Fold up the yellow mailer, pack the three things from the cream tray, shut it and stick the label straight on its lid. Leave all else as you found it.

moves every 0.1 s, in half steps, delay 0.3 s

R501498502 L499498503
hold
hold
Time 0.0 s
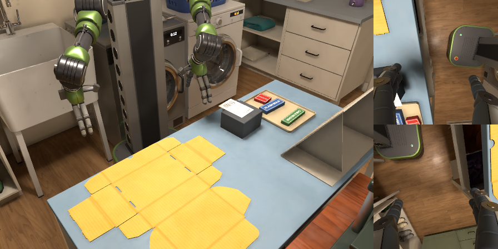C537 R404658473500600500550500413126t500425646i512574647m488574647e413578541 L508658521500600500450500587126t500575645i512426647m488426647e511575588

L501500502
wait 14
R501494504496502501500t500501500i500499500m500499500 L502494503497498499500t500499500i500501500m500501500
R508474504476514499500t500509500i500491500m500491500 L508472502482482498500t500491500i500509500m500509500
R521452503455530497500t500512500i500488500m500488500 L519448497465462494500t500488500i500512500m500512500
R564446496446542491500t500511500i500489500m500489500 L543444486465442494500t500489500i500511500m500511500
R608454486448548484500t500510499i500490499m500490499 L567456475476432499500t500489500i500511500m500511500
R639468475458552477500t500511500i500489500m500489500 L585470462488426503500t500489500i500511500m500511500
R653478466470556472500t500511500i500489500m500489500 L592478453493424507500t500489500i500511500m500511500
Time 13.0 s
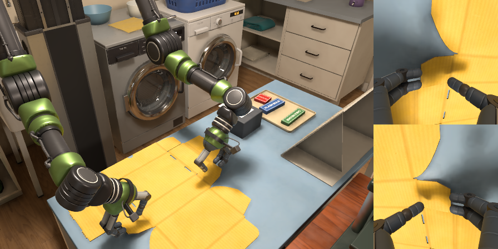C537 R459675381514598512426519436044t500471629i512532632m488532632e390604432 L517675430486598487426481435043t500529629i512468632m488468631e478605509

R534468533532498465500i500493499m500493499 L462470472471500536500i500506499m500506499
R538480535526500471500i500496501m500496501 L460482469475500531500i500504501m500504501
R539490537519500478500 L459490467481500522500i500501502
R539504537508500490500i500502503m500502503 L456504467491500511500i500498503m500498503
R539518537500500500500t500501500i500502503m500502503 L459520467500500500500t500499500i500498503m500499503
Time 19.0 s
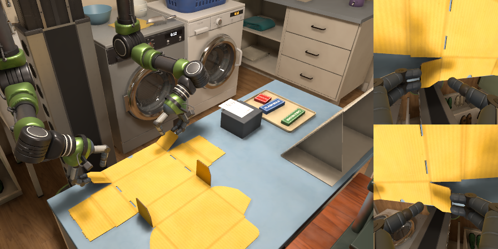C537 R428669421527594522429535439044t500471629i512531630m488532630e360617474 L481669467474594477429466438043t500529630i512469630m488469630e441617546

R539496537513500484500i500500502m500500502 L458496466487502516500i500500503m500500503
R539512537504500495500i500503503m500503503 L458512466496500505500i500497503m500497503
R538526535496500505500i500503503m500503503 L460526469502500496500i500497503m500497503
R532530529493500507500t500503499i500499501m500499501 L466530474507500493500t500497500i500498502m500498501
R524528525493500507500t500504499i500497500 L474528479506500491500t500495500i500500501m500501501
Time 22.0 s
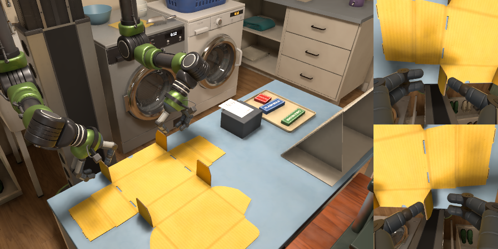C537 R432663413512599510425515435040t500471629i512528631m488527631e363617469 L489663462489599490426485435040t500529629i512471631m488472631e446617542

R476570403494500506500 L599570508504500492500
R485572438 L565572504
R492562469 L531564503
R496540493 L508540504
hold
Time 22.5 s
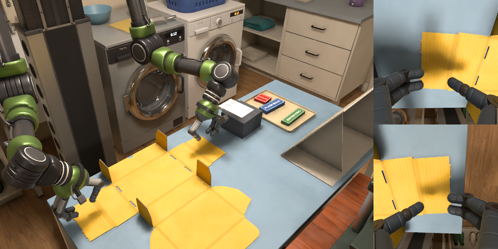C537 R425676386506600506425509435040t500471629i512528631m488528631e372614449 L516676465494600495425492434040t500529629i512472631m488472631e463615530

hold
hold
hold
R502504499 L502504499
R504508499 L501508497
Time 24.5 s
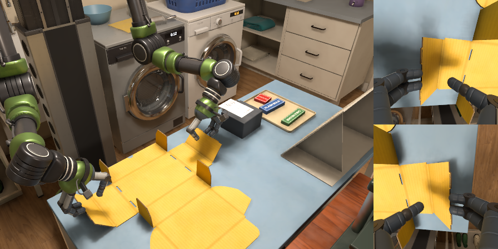C537 R432667390512599510426516435042t500471629i512530630m488530630e372614450 L510667459489599490426485435041t500529629i512470630m488470630e462615529

R512500514m500499501 Li500501501m500501501
R496504501500500500500i500501502m500500502 L503504505500500500500i500499502m500499502
R481510486499500503500i500502502m500502502 L517510518502500499500i500498502
R470520477498500504500i500503502m500503502 L528518527502500496500i500497502m500497503
R464530471498500504500i500503502m500503502 L534528533502500496500i500497502m500497503
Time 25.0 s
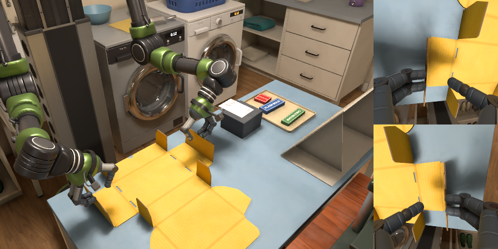C537 R437664394516598513426520436036t500471629i512524629m488524629e373614451 L506665455485598487426480435035t500529629i512476629m488476629e461615529

R465538473496500505500i500504503m500503503 L533538531502500496500i500496502m500496503
R467544476m500503502 L528544527503500498500i500497502
R477538484m500501502 L521538520m500498502
R483528489 L514528514
R487512492i500499500m500499500 L511512512m500501500
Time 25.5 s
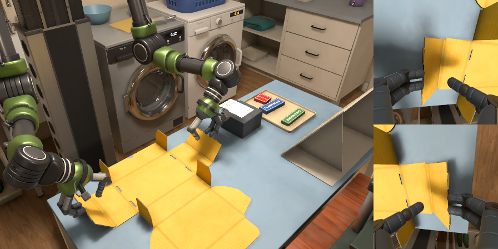C537 R430669389513599511425517435041t500471629i512528631m488529631e372614449 L512669461488599489426484435040t500529629i512472631m488472631e463615530

R484502491m500498499 L509502513m500502499
Ri500499499 L508496512i500501499
Rm500499499 Lm500501499
Ri500499499
R500500500498500501500
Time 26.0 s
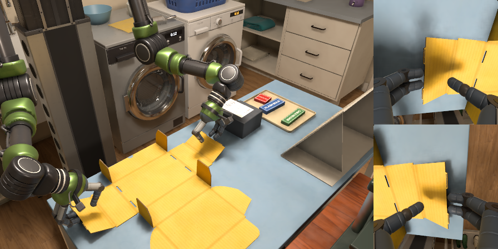C537 R427674386512599511425516435041t500471629i512529632m488529632e372614447 L516674464488599489426484435041t500529629i512471632m488471632e464615530

hold
R498498501
hold
hold
hold
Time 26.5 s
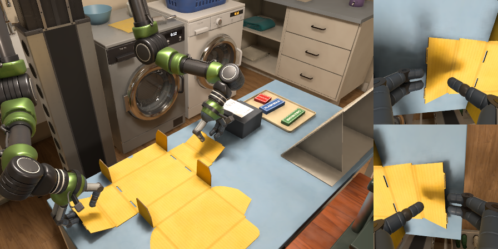C537 R426674385512599510425516435040t500471629i512528631m488528631e372614447 L516673464488599489426484435040t500529629i512472631m488472631e464614530

hold
hold
R497498502
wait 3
R500522500 L499522503
R500542500 L499542503
R505544504 L494544499
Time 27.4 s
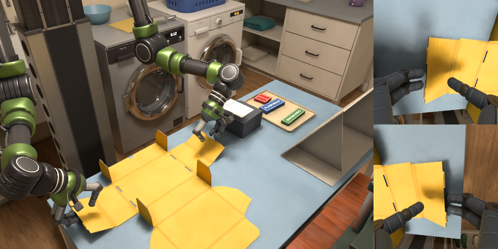C537 R426673386512599510425516435040t500471629i512528631m488528631e372614448 L516673464488599489426484435040t500529629i512472631m488472631e464614530

R512528511 L489528491
R524510522504500495500 L475510481497500502500
R532500529508500490500 L466500474493500507500
R536492536509500489500 L460492469491500511500
R539486537508500490500 L459486467492500510500
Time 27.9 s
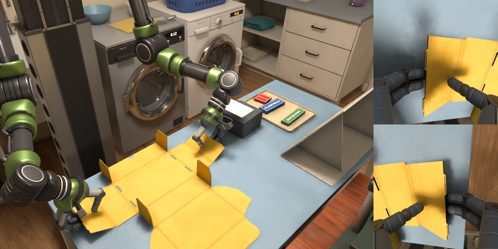C537 R427680386512599510425516435040t500471629i512528631m488528631e372613447 L516680463488599490426484435040t500529629i512472631m488472631e465614529

R537478533 L462478468494500506500
R532474529 L464474471
R527466526 L470466477
R523460523 L475460481
R523454523m500499499 L475454481
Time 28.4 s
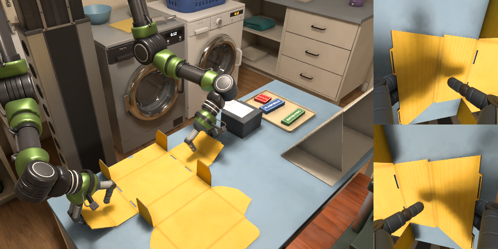C537 R436678394518597516427524436040t500471629i512528631m488528631e373614450 L507678456482597485427477436040t500529629i512472631m488472631e462615529

R527452526501500497500i500498499 L471452478i500502499m500502499
R532452529500500493500m500498499 L466452474493500500500i500503499m500503499
R535454532499502488500m500497499 L461454471488498501500
R539460537497504485500 L459460467484496501500i500503499m500503499
R543466539498504482500i500497500 L455466465481496501500m500504499
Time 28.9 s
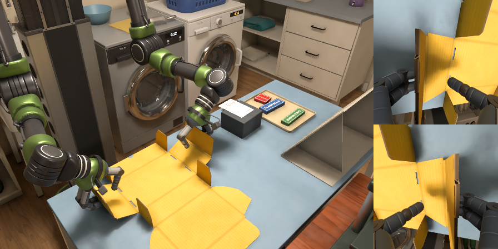C537 R441670398518597516427524436042t500471629i512530631m488530631e373615452 L502670451482597484427476436042t500529629i512470631m488470631e460615529

R542474537497504481500 L457476464480496499500i500503500
R538482535498504482500m500498501 L459484467483496499500i500501500
R528490527498504487500i500499500m500498501 L469490475487496499500i500499501m500502501
R516496516498502494500i500501500m500498501
R489504491501498504500 L509504511504502499500m500501501
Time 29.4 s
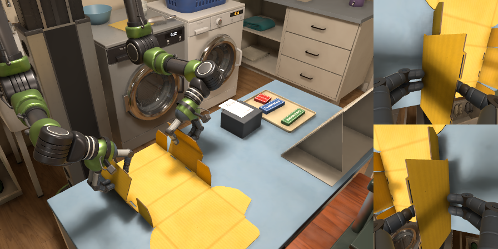C537 R450661406529595513428531437040t500471629i512527630m488528629e371616458 L493661444483595473428470437039t500529629i512473630m488472629e455616532

R464512471502496513500 L535512532514504500500
R450522457503496519500i500501500m500500501 L550522543520506501500m500500501
R447530456504496521500m500501501 L552528545521504503500m500499501
R452526460503496519500 L547526541519504499500
R459514467498498516500 L539514537514502496500
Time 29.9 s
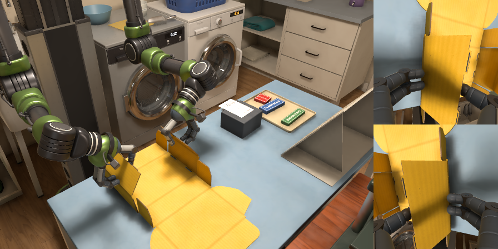C537 R451660407531594513429532437039t500471629i512527630m488526630e371616458 L492660443484595472428469437039t500529629i512472631m488474630e455616533

R466476474487500509500m500501500 L531476532507500486500m500499500
R470438479473502503500 L525438527501496476500
R479414487467504498500 L515414519493494468500
R487414499464506493500t500504500i500496500m500495499 L508414504491496468500t500496500i500504500m500505500
R488444525464504486500t500505500i500495500 L514444467498498479500t500495500i500505500
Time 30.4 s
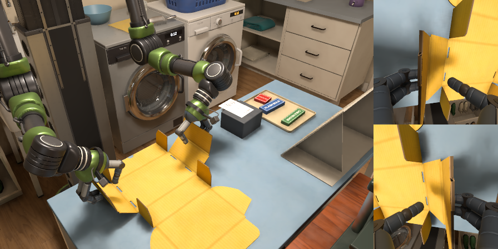C537 R440663397518598511426521436040t500471629i512528630m488527631e371615455 L503663452487598484426480436039t500529629i512472631m488473631e458616531

R484476549462504479500t500505500 L526478427510500493500t500495500i500505500
R479498567463502477500t500502500i500499500 L536502399518500502500t500498499i500502499m500502499
R478504572462502475500t500506498i500496499m500495499 L536508392521500506500t500494497i500504498m500505498
R477506573462502475500t500502500i500499500m500499500 L534510393519500507500t500499500i500501500m500501500
R477504573462502472500t500505498i500496499m500497499 L527514400519502507500
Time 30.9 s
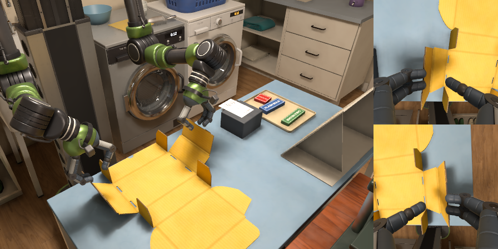C537 R437650401527595483425509434031t500476629i512523630m488523630e361617472 L508650446503599484425492434030t500524629i512477631m488477631e462614524

R475504574462502472500t500498501i500500501m500501501 L506540422518502505500
R477508573462502472500 L485562445518502505500
R482518567461502473500 L479554473
R489530563462502472500m500501500 L487526492506500501500
R497546553462504472500 L496506501
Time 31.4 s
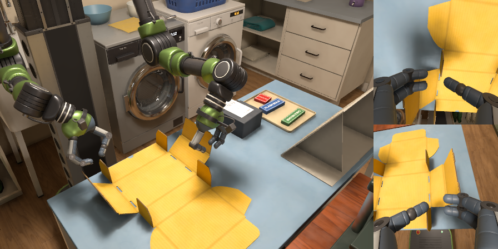C537 R433650414543581459426505433024t500480628i512521630m488521630e344612494 L514654425498600499425498434027t500523629i512478631m488479631e475605506

R501554540465504476500
R500542522474504483500
R498522508
R499504503496500498500
hold
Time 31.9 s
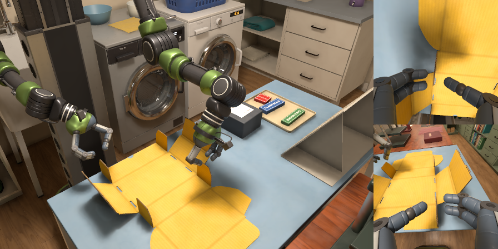C537 R431658428556553437425501434028t500477629i512522631m488522631e321602501 L511661422497600504425501434027t500523629i512478631m488478631e476603501

R501498502
R500502500t500504500i500495500m500496500 L499500503t500496500i500504500m500504500
R502512499t500505500m500495500 L498512501i500505500m500505500
R503526498t500505500i500495500m500495500 L498526501t500495500i500505500m500505500
R507534496t500505500i500495500m500495500 L498534501t500496500i500505500m500505500
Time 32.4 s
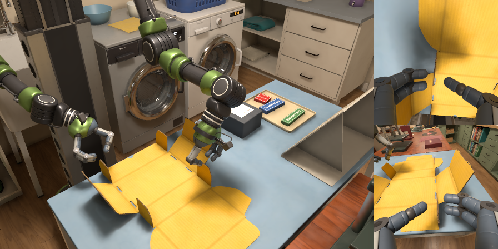C537 R431660428557550435425500434028t500477629i512522631m488522631e321602501 L511661422497600504425500434027t500523629i512478631m488478631e476603501

R507538496t500502499i500498499m500499499 L499536503t500499499i500501499m500501499
R507536496t500506497i500495498m500495498 L499538503t500494497i500505498m500505498
R505534497500502500500t500502499i500498499m500499499 L499536503t500499500i500501500m500501500
R503524498t500505498i500496499m500496499 L499524503t500495498i500504499m500504499
R502512499t500498502i500501501m500501501 Lt500501502i500500501m500500501
